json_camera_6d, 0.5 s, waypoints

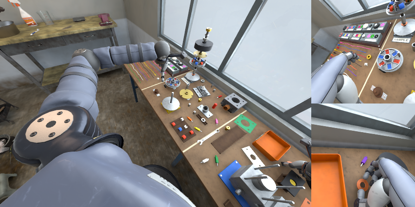R 665 304 514, 3 41 91, 99 9 -8, 15, tips 17 25 106, 18 65 108, 6 44 67, -10 41 59, -21 40 54. L 50 -193 670, 0 62 79, -9 78 -62, 96, tips 15 31 112, 21 -124 112, 4 -125 114, -13 -124 110, -29 -119 90. Base. Head 35 52. Camera 1384, 0 -62 -79
{"right": {"position": [0.665, 0.304, 0.514], "rotation": [0.116, -0.909, 0.401, 0.993, 0.093, -0.077], "gripper": 0.015, "thumb": [0.017, 0.025, 0.106], "index": [0.018, 0.065, 0.108], "middle": [0.006, 0.044, 0.067], "ring": [-0.010, 0.041, 0.059], "little": [-0.021, 0.040, 0.054]}, "left": {"position": [0.050, -0.193, 0.670], "rotation": [0.996, 0.075, -0.056, -0.094, 0.783, -0.615], "gripper": 0.096, "thumb": [0.015, 0.031, 0.112], "index": [0.021, -0.124, 0.112], "middle": [0.004, -0.125, 0.114], "ring": [-0.013, -0.124, 0.110], "little": [-0.029, -0.119, 0.090]}, "base": [0.000, 0.000, 0.000], "head": [0.619, 0.908]}

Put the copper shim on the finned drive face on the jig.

{"right": {"position": [0.665, 0.302, 0.511], "rotation": [0.116, -0.909, 0.401, 0.993, 0.093, -0.077], "gripper": 0.012, "thumb": [0.017, 0.026, 0.105], "index": [0.019, 0.062, 0.106], "middle": [0.006, 0.044, 0.068], "ring": [-0.010, 0.042, 0.060], "little": [-0.021, 0.040, 0.054]}, "left": {"position": [0.050, -0.193, 0.671], "rotation": [0.996, 0.076, -0.056, -0.094, 0.783, -0.615], "gripper": 0.096, "thumb": [0.015, 0.031, 0.112], "index": [0.021, -0.124, 0.112], "middle": [0.004, -0.125, 0.114], "ring": [-0.013, -0.124, 0.110], "little": [-0.029, -0.120, 0.089]}, "base": [0.000, 0.000, 0.000], "head": [0.619, 0.908]}
